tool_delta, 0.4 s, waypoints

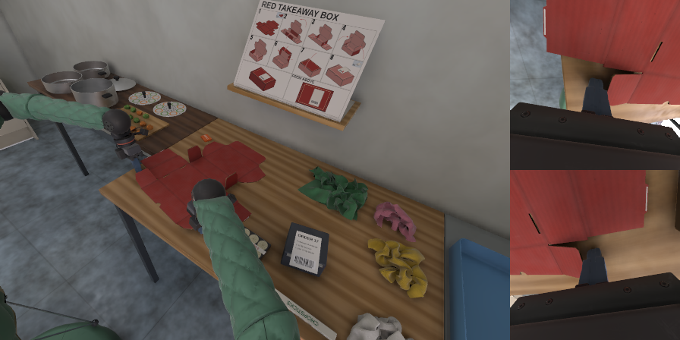R -119 661 439, -17 97 15, 73 23 -64, 0. L -413 661 697, 18 97 -16, 73 -24 -64, 0. Base. Camera 1475, 5 66 75, 100 -8 0

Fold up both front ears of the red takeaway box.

R500481487522501501501 L501519487478500500500 B500500500
